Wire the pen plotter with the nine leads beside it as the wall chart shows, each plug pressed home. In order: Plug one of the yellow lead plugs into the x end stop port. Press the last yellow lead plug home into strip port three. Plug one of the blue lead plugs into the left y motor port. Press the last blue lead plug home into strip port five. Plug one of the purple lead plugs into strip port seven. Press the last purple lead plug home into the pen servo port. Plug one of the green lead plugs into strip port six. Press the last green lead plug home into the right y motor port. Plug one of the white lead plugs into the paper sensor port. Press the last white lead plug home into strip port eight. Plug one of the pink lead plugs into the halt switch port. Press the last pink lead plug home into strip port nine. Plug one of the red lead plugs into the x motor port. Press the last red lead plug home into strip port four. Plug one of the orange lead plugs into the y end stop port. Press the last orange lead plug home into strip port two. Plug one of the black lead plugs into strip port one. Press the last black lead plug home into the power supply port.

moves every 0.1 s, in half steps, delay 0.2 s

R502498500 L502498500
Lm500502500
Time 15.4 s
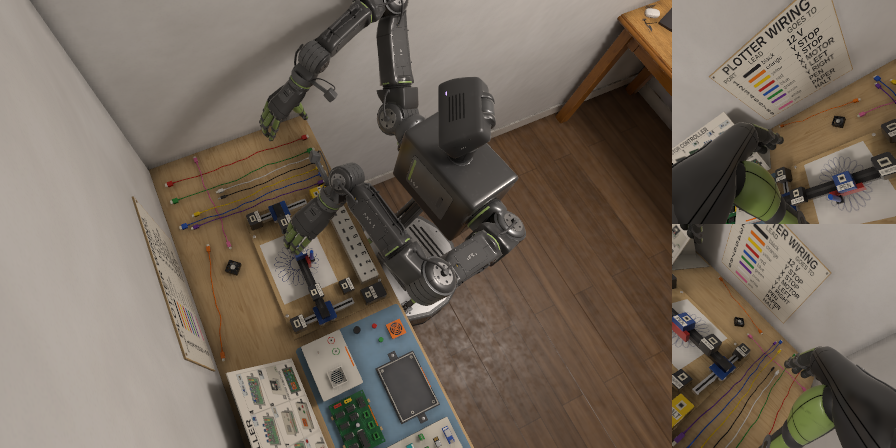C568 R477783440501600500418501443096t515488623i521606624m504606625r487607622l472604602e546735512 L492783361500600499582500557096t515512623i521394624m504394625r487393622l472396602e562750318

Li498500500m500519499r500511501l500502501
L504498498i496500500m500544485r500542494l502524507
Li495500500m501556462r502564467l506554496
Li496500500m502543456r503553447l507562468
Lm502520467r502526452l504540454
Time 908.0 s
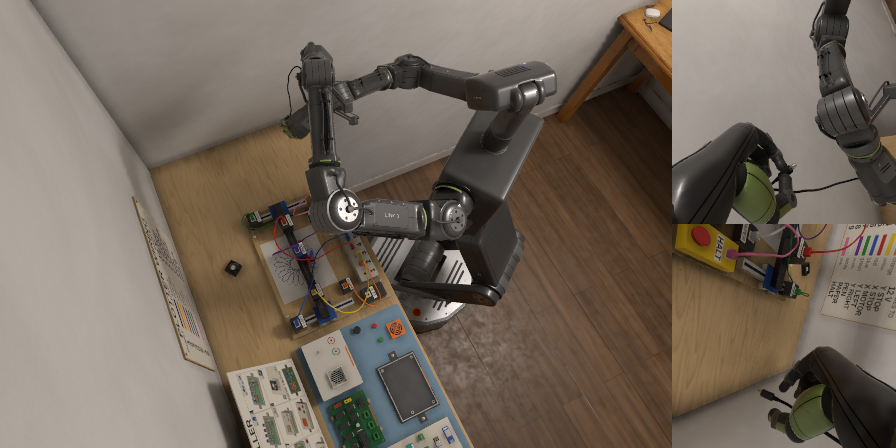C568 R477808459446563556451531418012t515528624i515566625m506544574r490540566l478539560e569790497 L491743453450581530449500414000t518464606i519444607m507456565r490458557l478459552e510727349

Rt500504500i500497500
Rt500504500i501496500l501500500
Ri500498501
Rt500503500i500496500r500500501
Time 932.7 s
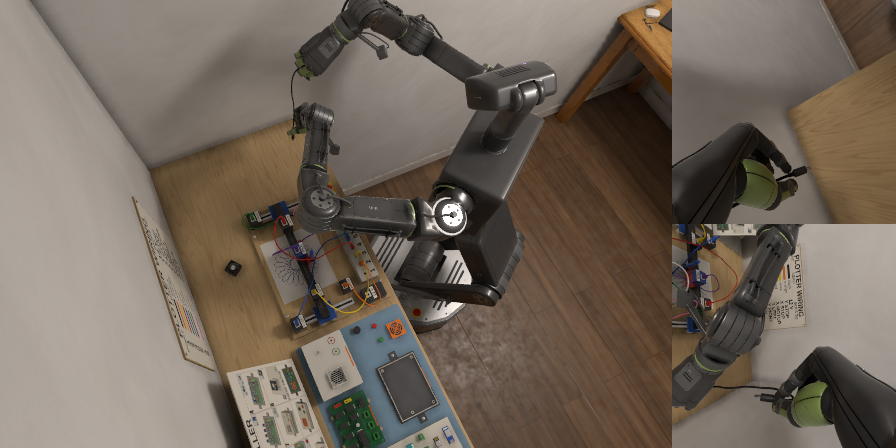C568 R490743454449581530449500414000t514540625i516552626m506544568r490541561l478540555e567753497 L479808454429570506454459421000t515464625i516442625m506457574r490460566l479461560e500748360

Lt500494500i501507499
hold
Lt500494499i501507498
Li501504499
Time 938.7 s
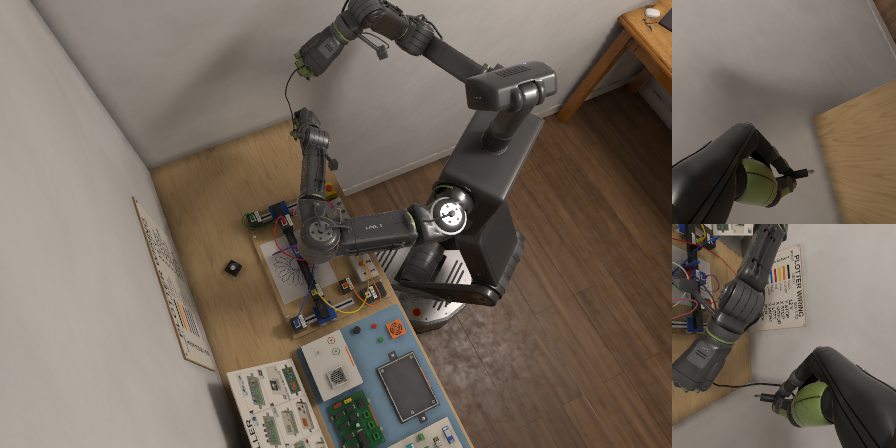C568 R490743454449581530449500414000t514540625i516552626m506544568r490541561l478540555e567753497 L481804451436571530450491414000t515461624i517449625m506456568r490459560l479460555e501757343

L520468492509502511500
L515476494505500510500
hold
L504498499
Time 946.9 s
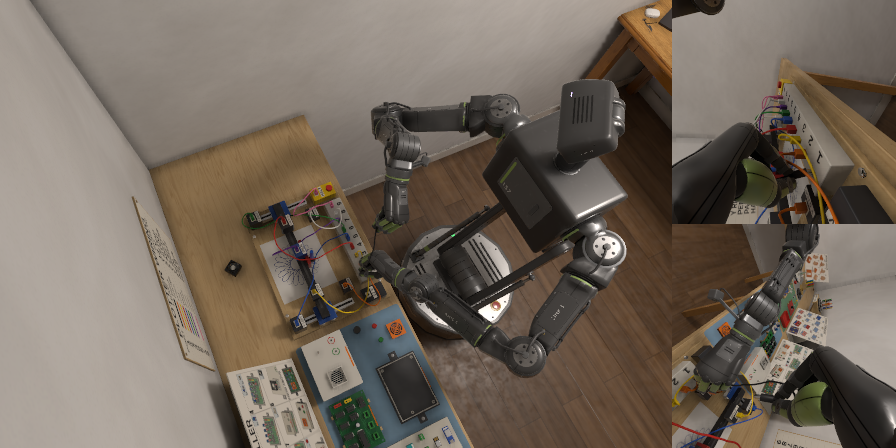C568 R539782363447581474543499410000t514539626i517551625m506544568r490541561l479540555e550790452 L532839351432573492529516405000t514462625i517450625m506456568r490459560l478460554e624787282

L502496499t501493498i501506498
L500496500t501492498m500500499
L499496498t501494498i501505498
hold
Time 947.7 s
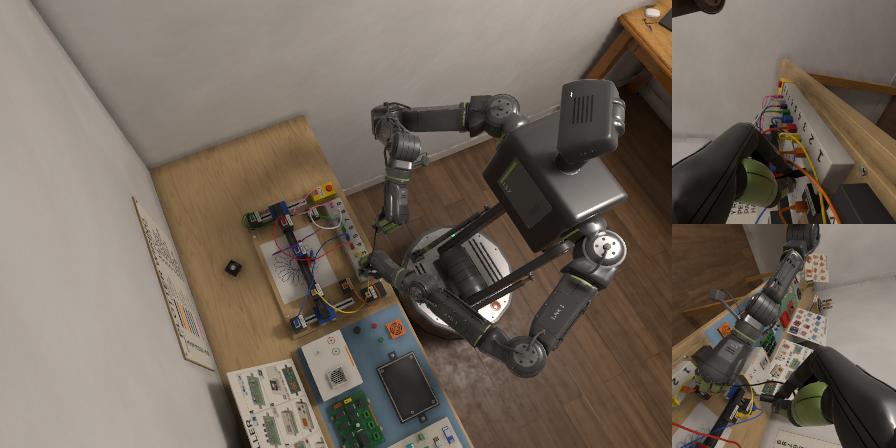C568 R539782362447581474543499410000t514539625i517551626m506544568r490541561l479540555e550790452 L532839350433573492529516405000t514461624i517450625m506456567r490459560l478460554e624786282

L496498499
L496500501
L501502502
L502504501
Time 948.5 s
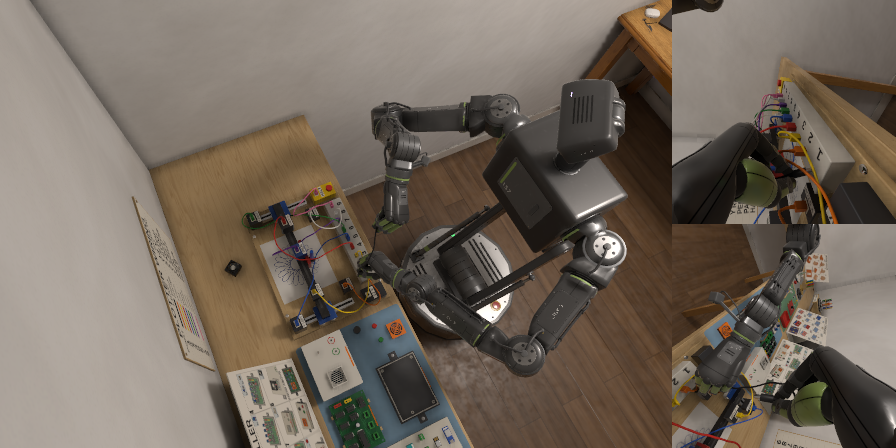C568 R539782363447581474543499410000t514539625i517551626m506544568r490541561l479540555e550790452 L531839350432573492529516405000t514461624i517450625m506456568r490459560l478460554e623786283

hold
L504500501
L509498502t501494498i501506498
L511498503t501493498m500500499
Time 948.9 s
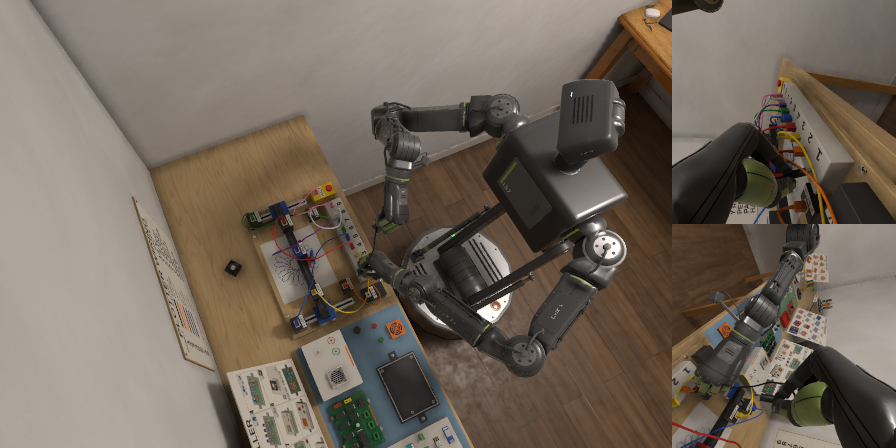C568 R539782363447581474543499410000t514539625i517551626m506544568r490541561l479540555e550790452 L531839350432573492529516405000t514461624i517450625m506456568r490459560l478460554e623786282

L514500505t501492498i501507498m500500498r500500499l500499499
L514500505i501508497r500499498
L511500503m500499498l500499498
L511500503m500499498
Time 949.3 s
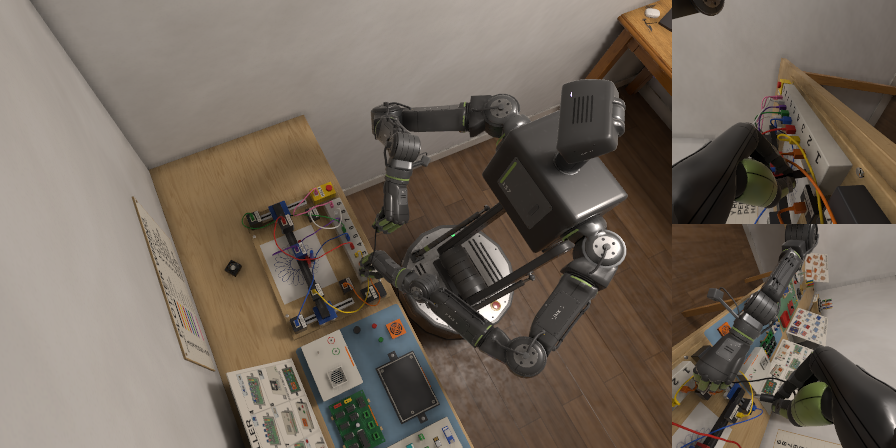C568 R539782363447581474543499410000t514539625i517551626m506544568r490541561l479540555e550790452 L533839351432573492529516405000t514461624i517449625m506456567r490459560l478460554e624787282

Lr499500499
L506500500
hold
hold
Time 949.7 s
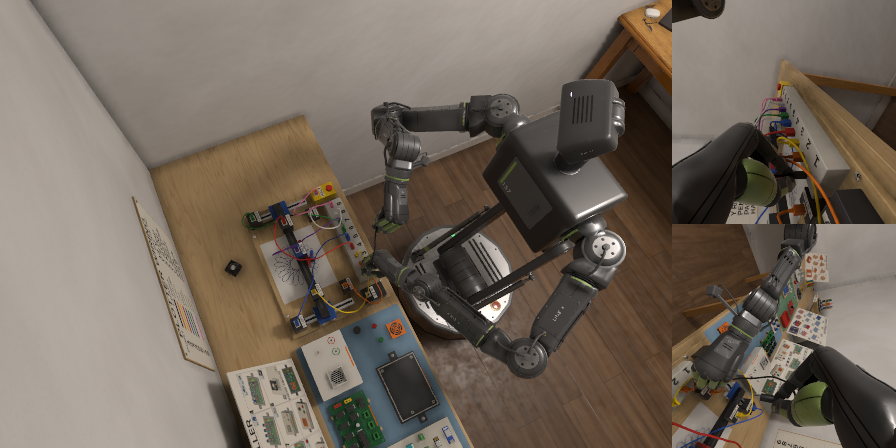C568 R539782363447581474543499410000t514539625i517551626m506544568r490541561l479540555e550790452 L534839351432573492529516405000t514460624i517449625m506455565r490458558l478459552e625788281

L506504500501498498500t502492498i501509497r500499499
L506506498501498496500t502491497m500500499
L506506498503498495500l500499499
L504508499503498495500i502510496m500500498r500499499
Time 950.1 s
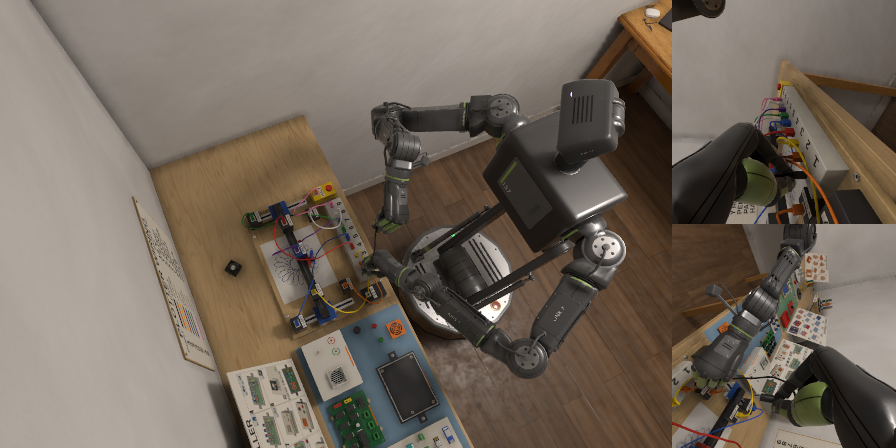C568 R539782363447581474543499410000t514539625i517551626m506544568r490541561l479540555e550790452 L535839351433574492529516406000t514460624i517449625m506455565r490458557l478459552e626788281

L503510497
Lr500500499
L503508497
hold
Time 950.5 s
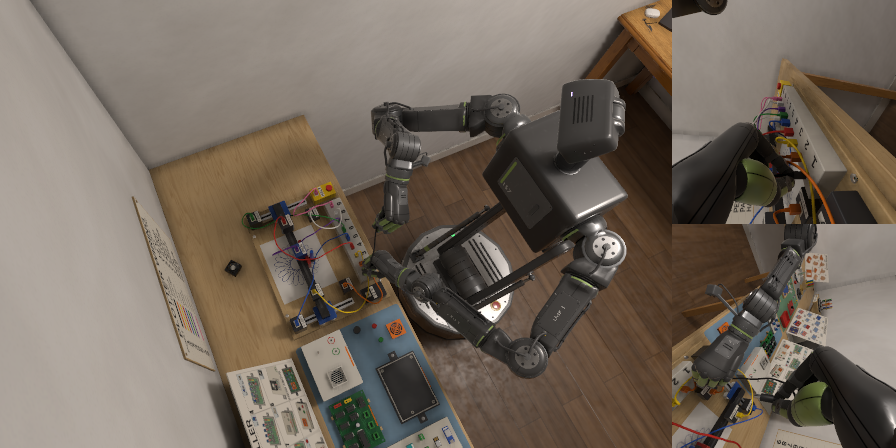C568 R539782363447581474543499410000t514539625i517551626m506544568r490541561l479540555e550790452 L535840351434575492530517406000t513459624i517450625m506455563r490457557l478458551e625788281

L506508498
hold
hold
L503508497
hold
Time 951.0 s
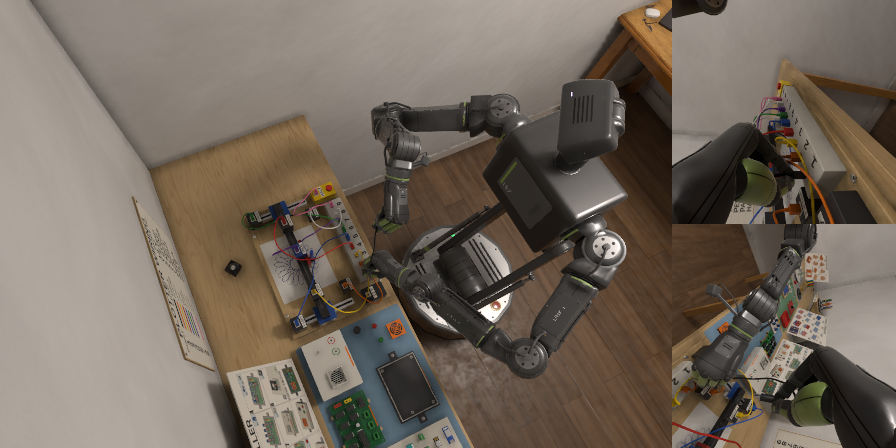C568 R539782363447581474543499410000t514539625i517551626m506544568r490541561l479540555e550790452 L535840351434575492530517406000t513459624i517449625m506455563r490457556l478458551e626788281

L506508498
hold
hold
hold
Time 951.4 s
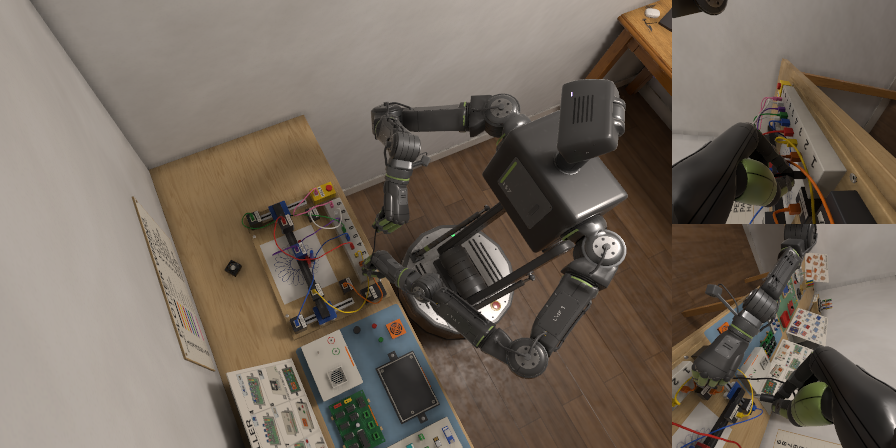C568 R539782363447581474543499410000t514539625i517551626m506544568r490541561l479540555e550790452 L535840351434575492530517406000t513459624i517449625m506455563r490457556l478458551e626788281

L503510497501500496500
L505514495502500493500
L505516495502498491500
L505520497500498492500
L505520497500500494500
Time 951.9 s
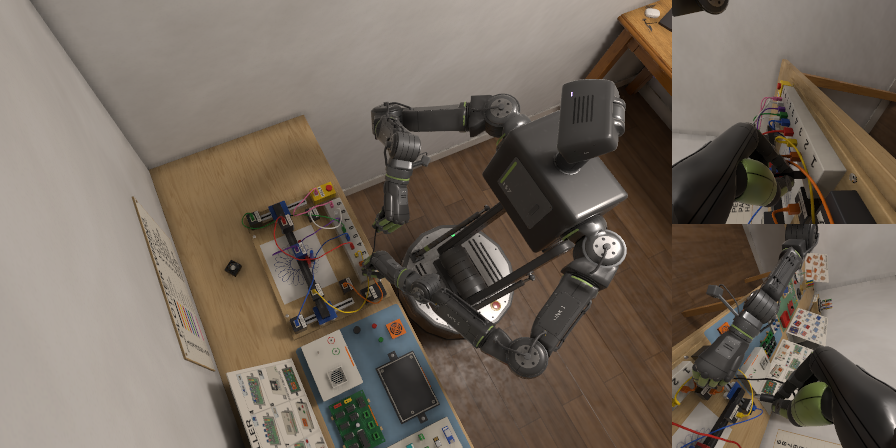C568 R539782363447581474543499410000t514539625i517551626m506544568r490541561l479540555e550790452 L535840351435576493530518406000t513458623i517449625m506455563r490457556l478458551e625787281

L507520496
L507518496499500496500
hold
hold
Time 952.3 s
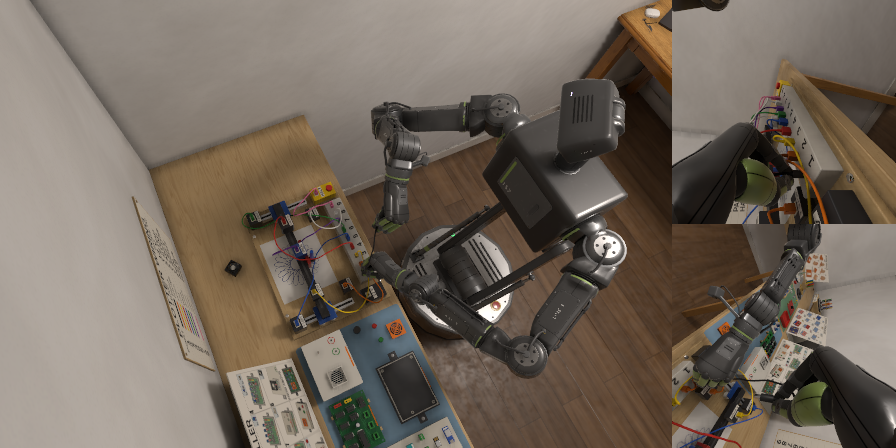C568 R539782363447581474543499410000t514539625i517551626m506544568r490541561l479540555e550790452 L534841350437578494531518407000t513457623i517448626m506455563r490457556l478458551e624785282

L510516497
L508516498
hold
hold
L510514497
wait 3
L506508500
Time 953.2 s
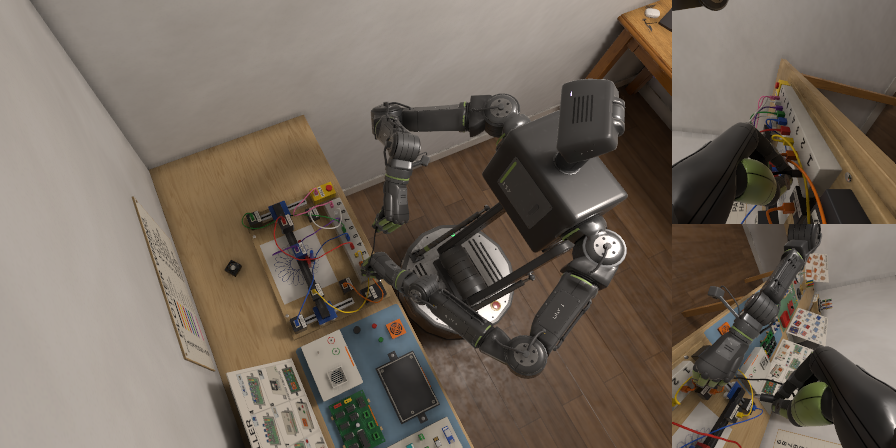C568 R539782363447581474543499410000t514539625i517551626m506544568r490541561l479540555e550790452 L534842350438578494531517407000t512456623i516447626m506455563r490457556l478458551e624785282

L502504501i502512496
L501500504t503500500i501507498m500500502r500501502l501501501
L501498504t503507501i500497500m500501504r500503504l501502504
L501496502t503512502i499489500m500503509r500502508l501503507
L501496502t503511501i499488499m500501508r500501507l500501504
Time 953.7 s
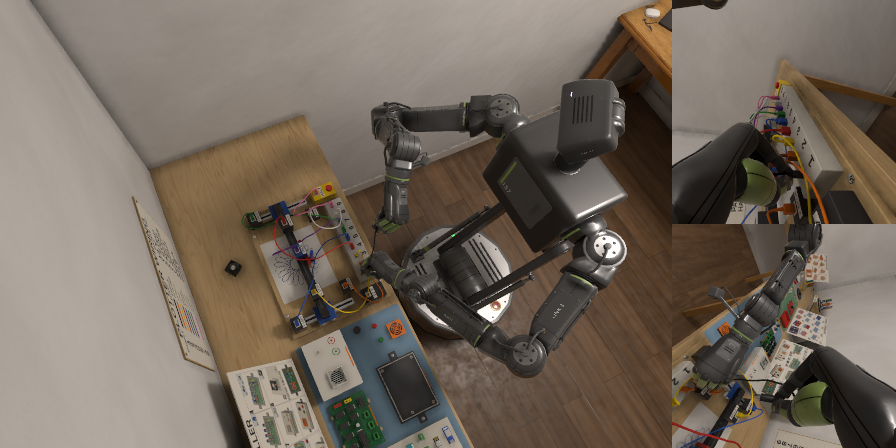C568 R539782363447581474543499410000t514539625i517551626m506544568r490541561l479540555e550790452 L534841351439579494531517407000t512458623i517448626m506455564r490458557l478458552e623784282

Lt502510501i498487499m500502504r500500505
L501494504t500504500i498490500m500500502r500500503l500500502
L503486503496500499500t500501500i498492500m500499502r500500503
L507476504491500498500t500499500i499494501m500499502
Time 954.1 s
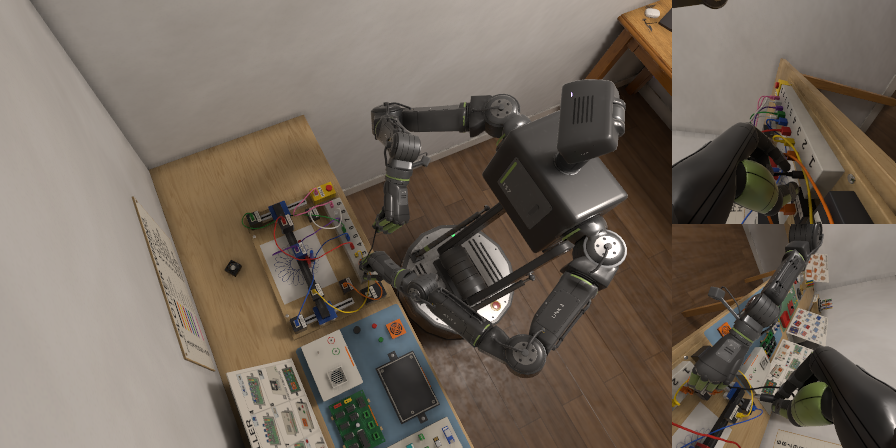C568 R539782362447581474543499410000t514539625i517551626m506544568r490541561l479540555e550790452 L534841351439579493532517407007t515470625i516439624m506458572r490460565l478460557e623784282

L514470505487500497500r500500501l501500501
L520464505484500494500r500500499
L528456497483502492500i500499501r500500499
L533450485487504489500i500502501
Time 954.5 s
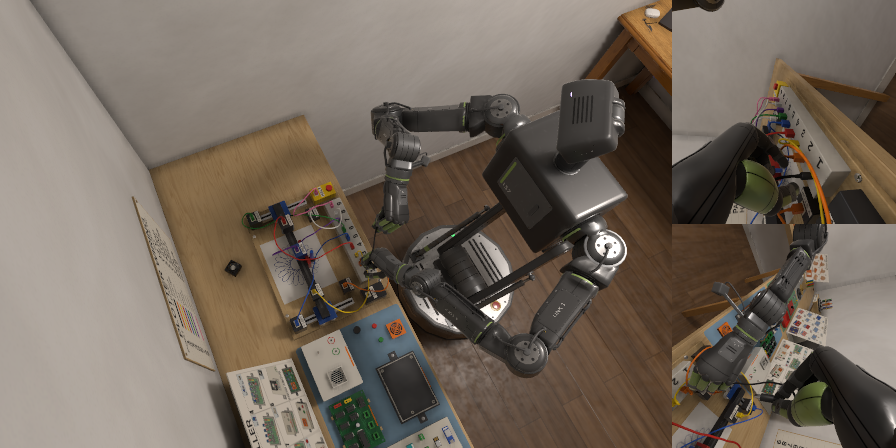C568 R539782362447581474543499410000t514539625i517551626m506544568r490541561l479540555e550790452 L536837351440579488532509406010t515470625i515433625m506457574r490460567l479461559e622780282

Re501500498 L530450459494508485500i500504500e520430480
Re501502498 L524452442502512483500i500505500e533454475
Re501502496 L512464428505512480500e535486474
L501476427505512480500
